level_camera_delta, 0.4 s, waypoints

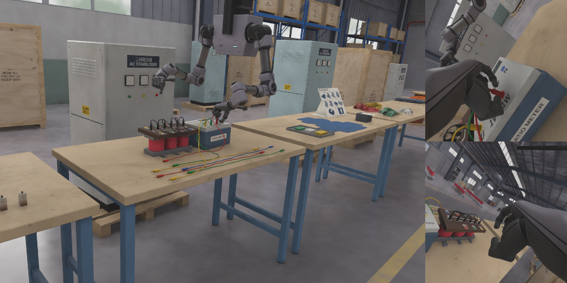R -310 268 2133, 4 80 -60, -3 -60 -80, 10, tips 16 29 109, 22 64 109, 5 44 74, -11 40 66, -27 37 59. L 56 405 2002, -38 92 2, 52 23 -82, 10, tips 15 -29 108, 22 -64 109, 5 -43 70, -11 -39 65, -27 -37 59. Base. Camera 552, 2 26 97, 100 -7 0

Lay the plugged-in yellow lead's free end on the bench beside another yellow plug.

R500500500500500500499t500501500m500500500r500500500l500500501 L516408484503487502501t500500500i500499500m500500505r500499502l499500500 B500500500
